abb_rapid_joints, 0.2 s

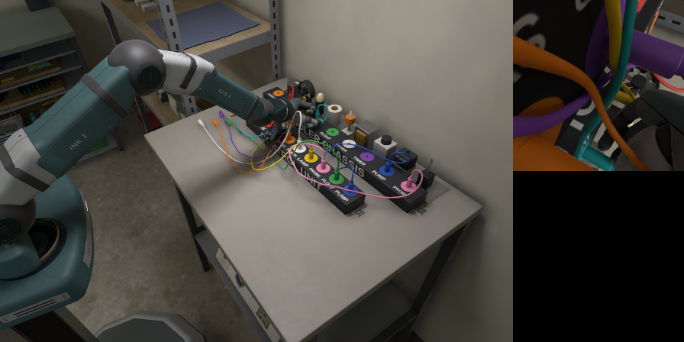R joints -18 60 77 -24 -78, 820 219 900, 84 -34 -42, 34 94 -8, 12, tips 18 28 107, 17 66 107, 6 43 74. Torso joints 624. Base. Camera 349 -540 1537, 23 69 -69, 92 -38 -8
MoveAbsJ [-18.2,60.0,76.7,-24.0,-78.2], vmax, fine, tool0;
g_MoveTo 12.2;
Set_thumb [17.7,27.7,106.7];
Set_index [17.4,66.3,107.2];
Set_middle [6.5,43.5,74.3];
Set_torso [623.9];
Set_base [0.0,0.0,0.0];

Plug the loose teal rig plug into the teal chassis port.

MoveAbsJ [-18.6,56.9,79.4,-23.6,-78.1], vmax, fine, tool0;
g_MoveTo 12.8;
Set_thumb [17.8,27.9,106.9];
Set_index [16.7,67.9,107.2];
Set_middle [6.2,43.9,73.9];
